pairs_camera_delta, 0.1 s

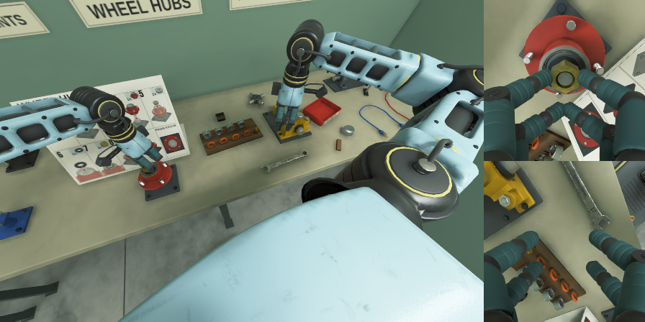R 136 -137 534, 0 53 85, -18 84 -52, 48, tips 18 -33 131, 19 32 131, -19 32 131, -19 -32 131. L -295 4 521, 0 53 85, -86 -43 27, 21, tips 19 19 130, 19 -18 131, -19 -5 126, -19 5 126. Base. Head -35 58. Camera 569, 0 -53 -85

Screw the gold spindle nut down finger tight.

R: position x=+0 y=+0 z=+0 grip=+1 thumb thumb_x=+0 thumb_y=+0 thumb_z=+0 index index_x=+0 index_y=+1 index_z=+0 middle middle_x=+0 middle_y=+0 middle_z=+0 ring ring_x=+0 ring_y=+0 ring_z=+0 | L: position x=+9 y=+7 z=-5 rotation rx=-0.1 ry=+20.6 rz=+33.1 grip=-15 thumb thumb_x=+0 thumb_y=-19 thumb_z=-7 index index_x=+0 index_y=+28 index_z=-13 middle middle_x=+0 middle_y=+13 middle_z=-7 ring ring_x=+0 ring_y=-14 ring_z=-8 | base forward=+0 left=+0 turn_left=+0.0 | head pan=+0.1 tilt=+0.0
